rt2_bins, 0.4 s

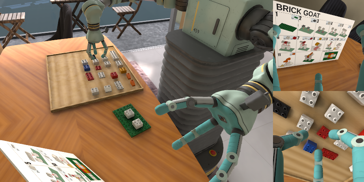R 470 -374 824, 0 0 -100, 4 100 0, 45, tips 0 -30 146, 27 15 147, -26 15 146. L 538 398 1050, 92 -2 -39, 30 -57 76, 142, tips 0 82 147, 71 -41 147, -71 -41 147. Base. Camera 718 524 1345, -38 -66 -65, -88 47 4

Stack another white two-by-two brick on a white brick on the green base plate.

0 128 112 119 129 128 127 175 128 128 128 128 128 128 128 128 128 128 128 128 128 128 128 0 128 128 128 128 128 128 128 128 128 128 128 128
